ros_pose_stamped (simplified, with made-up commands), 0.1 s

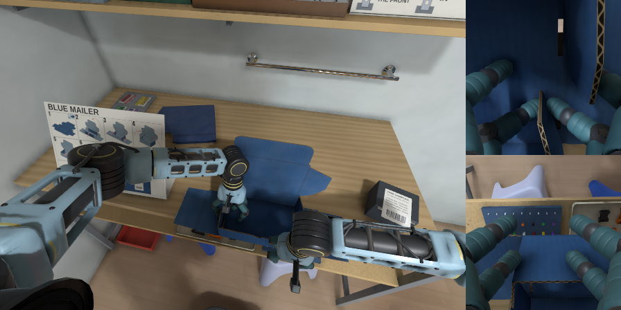R 325 -87 889, 10 1 -99, -2 100 0, 44, tips 19 -30 131, 19 30 132, -19 29 131, -19 -30 131. L 432 99 849, -18 0 -98, 1 100 0, 53, tips 18 35 131, 19 -34 131, -19 -6 126, -19 10 128. Base. Camera 129 18 1496, 64 16 -75, 24 -97 0
right_pose: {position: {x: 0.3251, y: -0.0872, z: 0.8890}, orientation: {x: -0.009, y: 0.999, z: 0.003, w: 0.051}}
right_gripper: {position: 0.0435}
right_thumb: {thumb_x: 0.0187, thumb_y: -0.0297, thumb_z: 0.1313}
right_index: {index_x: 0.0186, index_y: 0.0300, index_z: 0.1315}
right_middle: {middle_x: -0.0186, middle_y: 0.0292, middle_z: 0.1310}
right_ring: {ring_x: -0.0186, ring_y: -0.0296, ring_z: 0.1313}
left_pose: {position: {x: 0.4318, y: 0.0987, z: 0.8489}, orientation: {x: -0.003, y: -0.996, z: 0.000, w: 0.093}}
left_gripper: {position: 0.0530}
left_thumb: {thumb_x: 0.0183, thumb_y: 0.0354, thumb_z: 0.1312}
left_index: {index_x: 0.0186, index_y: -0.0338, index_z: 0.1310}
left_middle: {middle_x: -0.0186, middle_y: -0.0059, middle_z: 0.1258}
left_ring: {ring_x: -0.0186, ring_y: 0.0102, ring_z: 0.1280}
base: {forward: 0.0000, left: 0.0000, turn_left: 0.000}

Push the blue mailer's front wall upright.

right_pose: {position: {x: 0.3282, y: -0.0871, z: 0.8885}, orientation: {x: -0.009, y: 0.999, z: 0.003, w: 0.054}}
right_gripper: {position: 0.0436}
right_thumb: {thumb_x: 0.0187, thumb_y: -0.0297, thumb_z: 0.1315}
right_index: {index_x: 0.0186, index_y: 0.0299, index_z: 0.1315}
right_middle: {middle_x: -0.0186, middle_y: 0.0302, middle_z: 0.1310}
right_ring: {ring_x: -0.0186, ring_y: -0.0297, ring_z: 0.1313}
left_pose: {position: {x: 0.4317, y: 0.0992, z: 0.8466}, orientation: {x: -0.004, y: -0.995, z: 0.001, w: 0.096}}
left_gripper: {position: 0.0535}
left_thumb: {thumb_x: 0.0183, thumb_y: 0.0349, thumb_z: 0.1312}
left_index: {index_x: 0.0186, index_y: -0.0342, index_z: 0.1310}
left_middle: {middle_x: -0.0186, middle_y: -0.0014, middle_z: 0.1239}
left_ring: {ring_x: -0.0186, ring_y: 0.0090, ring_z: 0.1281}
base: {forward: 0.0000, left: -0.0001, turn_left: 0.000}
